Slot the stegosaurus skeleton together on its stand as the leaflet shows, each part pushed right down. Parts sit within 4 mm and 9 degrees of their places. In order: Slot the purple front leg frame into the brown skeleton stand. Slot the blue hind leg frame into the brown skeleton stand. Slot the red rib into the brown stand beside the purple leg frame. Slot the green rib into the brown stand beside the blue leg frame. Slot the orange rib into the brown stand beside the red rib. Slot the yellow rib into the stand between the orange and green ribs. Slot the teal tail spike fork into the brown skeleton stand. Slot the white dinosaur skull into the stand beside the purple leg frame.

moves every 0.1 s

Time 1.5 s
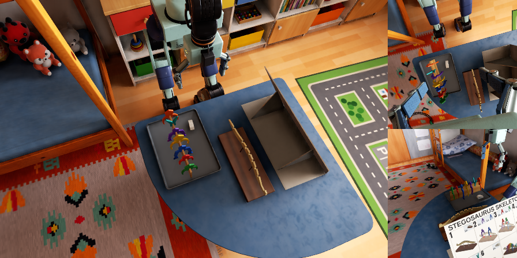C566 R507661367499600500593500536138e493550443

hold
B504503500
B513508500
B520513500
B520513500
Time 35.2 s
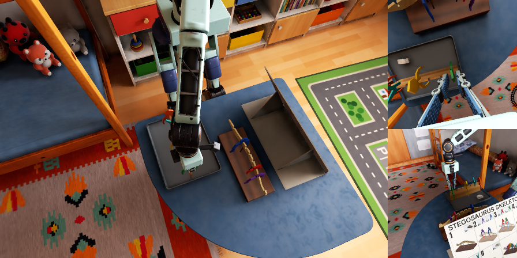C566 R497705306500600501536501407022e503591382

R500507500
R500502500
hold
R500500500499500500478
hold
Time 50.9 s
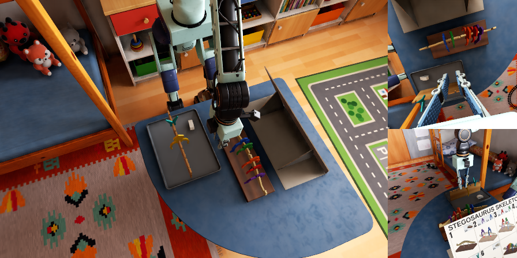C566 R521685322500600499536499407022e512572399

R454501515
R453503515
R452505515
R455507515
R461511513
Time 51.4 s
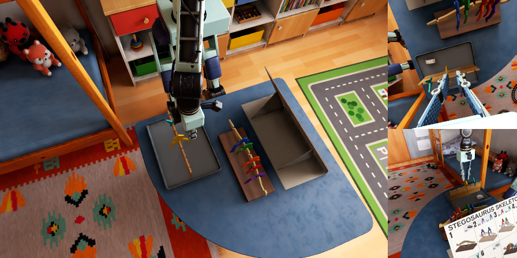C566 R495687331500600500536500407022e501567403

R469515510
R482517505
R493517502
R500511500
R501505500
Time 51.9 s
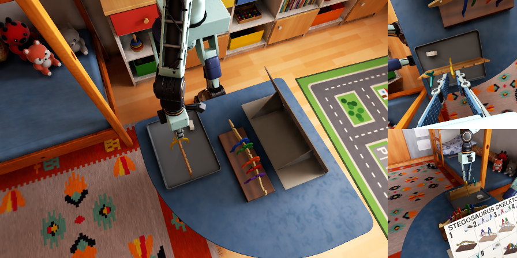C566 R487695334500600500536500407022e497569401

hold
hold
hold
R499508500
R499515500
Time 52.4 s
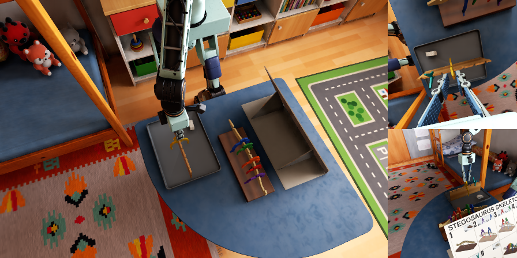C566 R487697334500600500536500407022e497569400

R499519499
R499517500
R500512500
R500506500
hold
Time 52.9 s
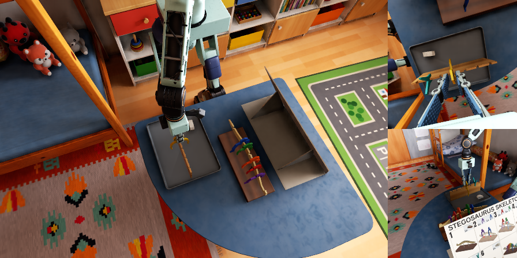C566 R486705334500600500536500407022e497573396

hold
R500500500500500500478
hold
hold
hold
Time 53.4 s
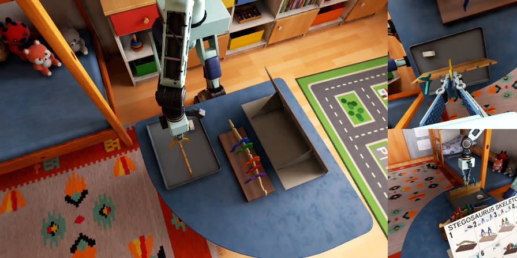C566 R486705334500600500536500407005e497573396

hold
hold
hold
hold
R500493500
R500484500
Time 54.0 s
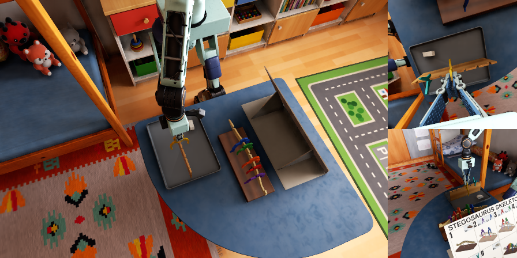C566 R486704334500600500536500407005e497572397

R500473501
R501464500
R510457498
R520455496
R531460493
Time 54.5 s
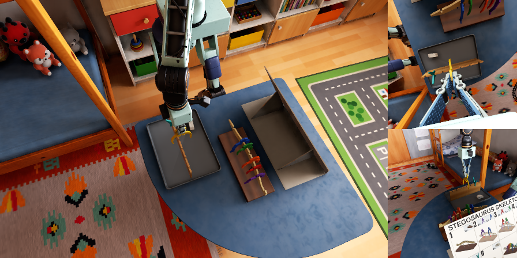C566 R491683333500600500536500407005e500564406

R540467491
R546474489
R550479488
R551484488
R552488488
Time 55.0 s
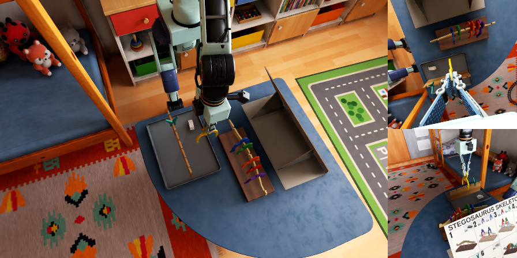C566 R516669327499600500536501407005e509564408

R553492488e516510490
R554496488
R552501488
R552508488
R544522489
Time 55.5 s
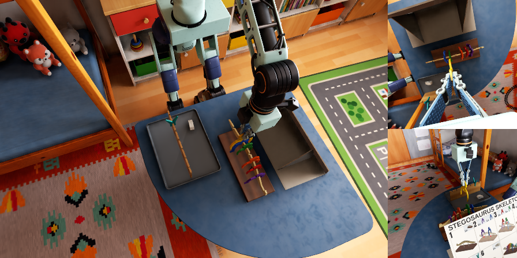C566 R545668320499600500536501407005e520573400

R533534492
R518540496
R505539499
R499532500
R499522499
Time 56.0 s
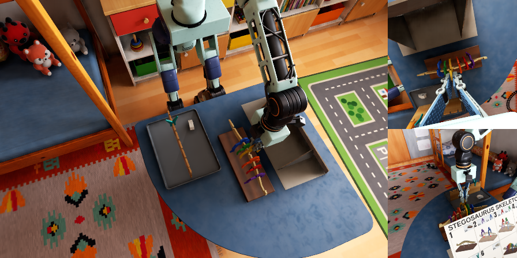C566 R554687318499600500536500407005e527583394

R500512500
R499506500
hold
R500500500
hold
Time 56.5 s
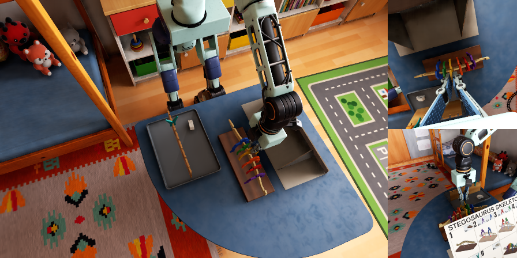C566 R554691318500600500536500407005e527584393

hold
hold
R500503499
R500507499
R500510500501499500500
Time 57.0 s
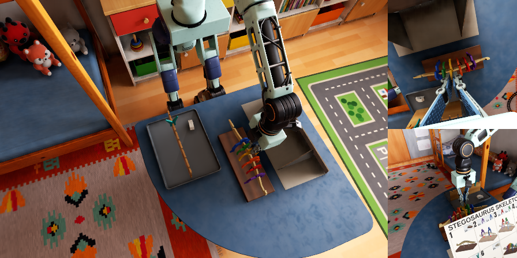C566 R554693317500600500536500407005e527585393

R500512500
R500511500500500500500
R500510500
R500509500
R500508500
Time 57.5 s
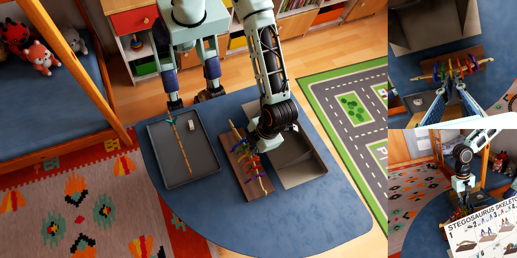C566 R554699317500600501536501407005e528588391

R500505500
hold
hold
R500501500500500500514
R500501500500500500509
hold
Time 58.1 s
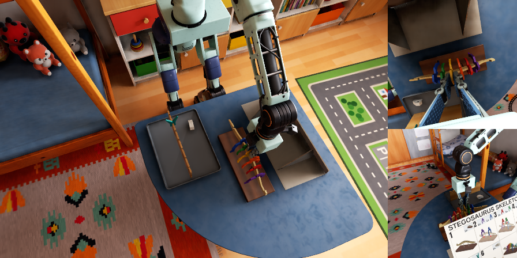C566 R554700317500600501536501407014e528588391

hold
hold
hold
R500492500
R500484500
R497475502499500500500
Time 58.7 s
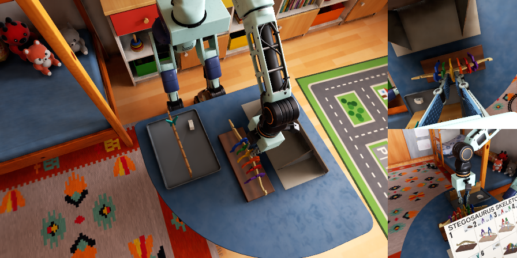C566 R554695318500600500536500407015e528587391

R490471505499500500507
R474475512
R459483518
R452490521
R451494523
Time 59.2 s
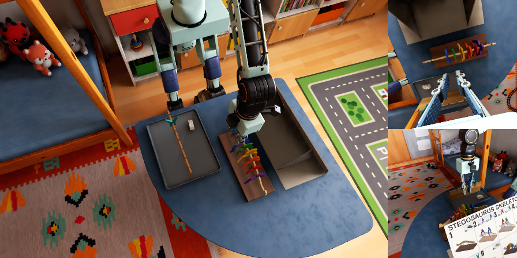C566 R535684326500600499536499407022e519572401

R450497523501500500500
R449499523
R451500522
R451501522
R451503522
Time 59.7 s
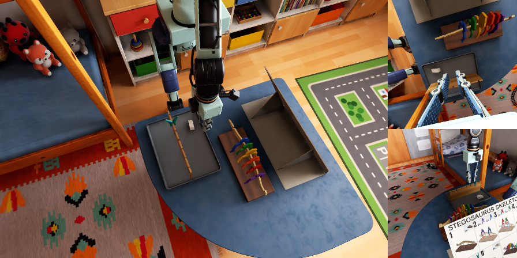C566 R511684338500600499536499407022e506562410

R450505523
R450507523
R452508522
R458512519
R466515515
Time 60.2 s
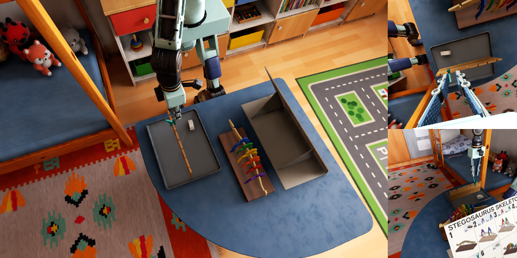C566 R483689351501600500536499407022e496559414

R480518509
R492517503
R499512500
R500505500e497502498
hold
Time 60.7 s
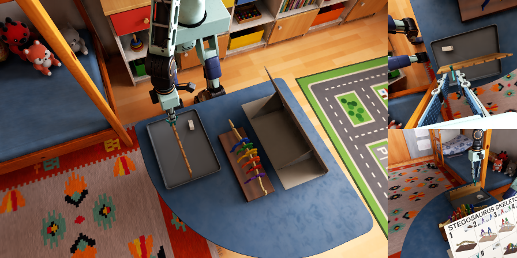C566 R479696352500600500536500407022e493561411

R500500500
hold
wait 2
R500511500
R501522501
R501526500
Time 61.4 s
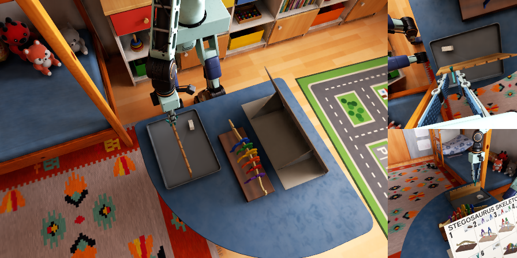C566 R479699352500600500536500407022e493563408

R500524500
R500516500
R500508500
hold
R500501500
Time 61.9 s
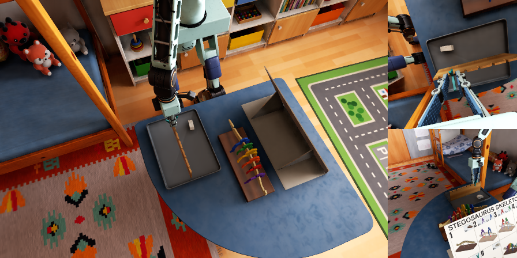C566 R479708352500600500536500407022e492567403

hold
R500500500500500500478
hold
hold
hold
hold
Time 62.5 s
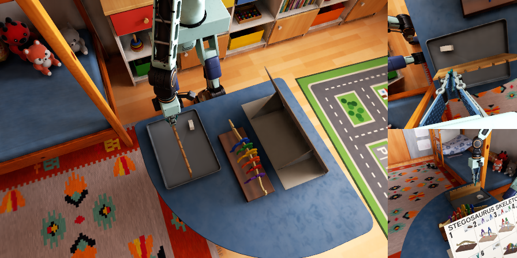C566 R479708352500600500536500407005e492567403

hold
hold
hold
R500493500
R500485500
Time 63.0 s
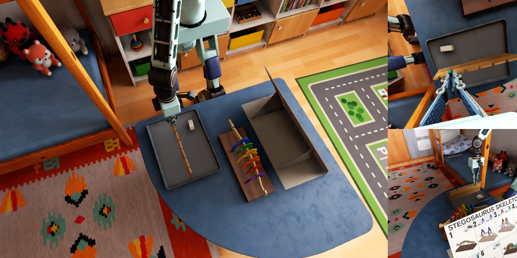C566 R479707352500600500536500407005e492566404

R501475501
R503468500
R517468499
R533474498
R545484497
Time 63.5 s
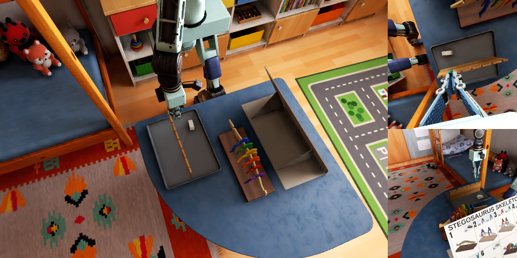C566 R487692352500600500536500407005e497559414

R551492497
R553498497
R552500497
R552503497
R552505497
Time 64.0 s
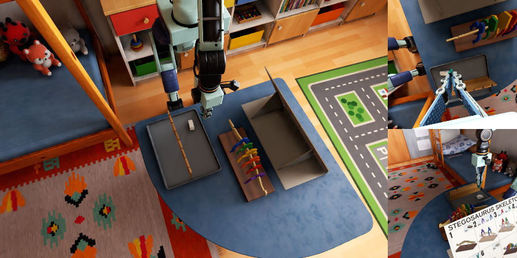C566 R515690350499600500536500407005e508560414

R552507496
R549510497
R543514497
R536517498
R521518498
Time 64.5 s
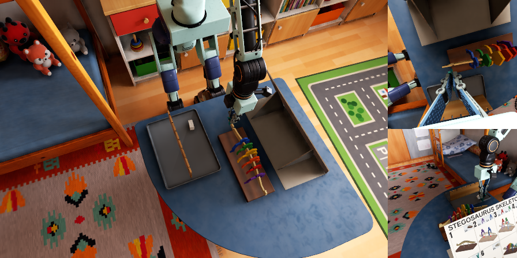C566 R540697348499600500536501407005e521566409

R508517499
R501511500
R499505500
hold
hold
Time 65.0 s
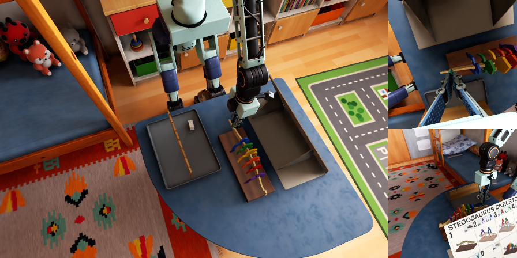C566 R542702348500600500536500407005e522569407

R500500500
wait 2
R501504500501500500500e498503496
R501508500e500506493
R501511500501500501500e502506493
R501511500e503506494
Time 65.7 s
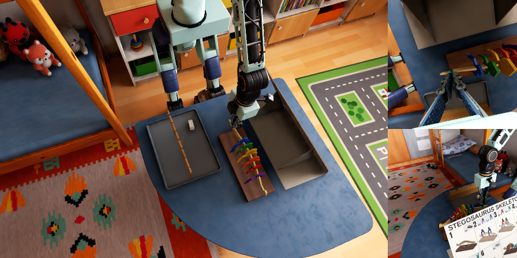C566 R542705348499600501536502407005e523571404

R500511500
R500510500
R500509500
R500508500
R500505500
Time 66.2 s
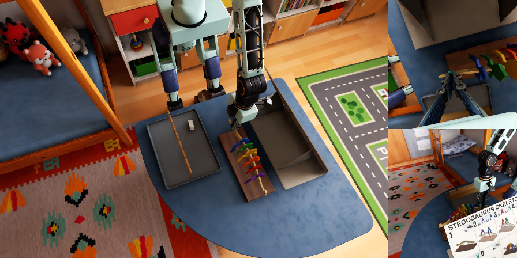C566 R542710348499600501536502407005e524574402

hold
hold
R500501500500500500514
R500501500500500500509
hold
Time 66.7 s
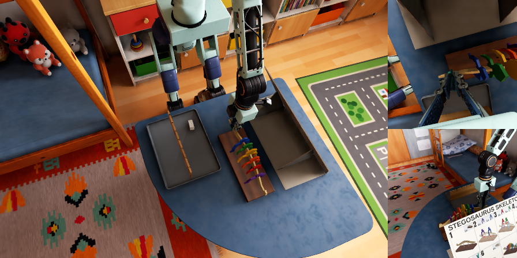C566 R542711348499600501536501407015e524574402

hold
hold
hold
R500493500
R500485500499500499500
R500474500
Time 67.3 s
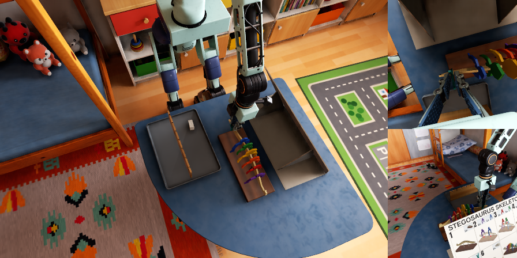C566 R542707348500600501536501407015e523572404

R497469501499502500500
R485477503499512502500
R473490507500522504521
R469500508500528504500
R472505507500530504500
